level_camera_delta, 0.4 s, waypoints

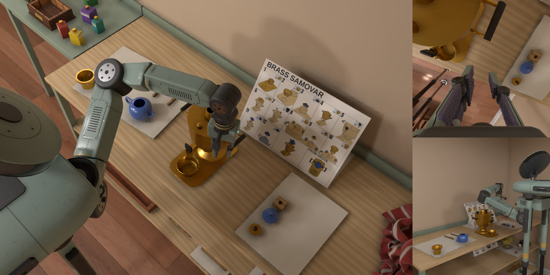R 43 1078 722, 0 100 0, 94 1 -35, 27. Base. Camera 1311, -1 81 58, 100 1 0

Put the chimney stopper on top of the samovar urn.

R571601387499486499500 B500500500
